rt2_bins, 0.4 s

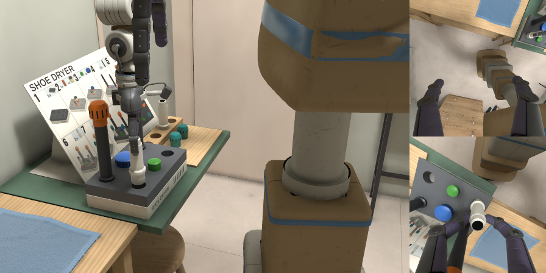R 382 -141 177, 0 0 -100, -16 99 0, 23, tips 0 -20 146, 0 19 146. L 266 224 502, 0 0 -100, 0 -100 0, 126, tips 0 75 146, 0 -74 147. Base. Camera 169 769 666, 5 -89 -45, -100 -6 -1

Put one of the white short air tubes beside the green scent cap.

0 128 128 124 128 128 128 238 128 128 128 128 128 128 128 128 128 128 128 128 0 128 128 128 128 128 128 128 128 128
